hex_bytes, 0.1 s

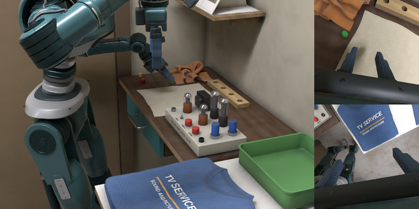R -6 358 1086, 0 100 1, 5 1 -100, 110. L 39 694 1830, 56 77 30, 48 0 -88, 40. Base. Camera 1567, 0 41 91, 100 1 0

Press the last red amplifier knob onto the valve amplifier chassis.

800800800800800800000800800800800800800A1F800800800
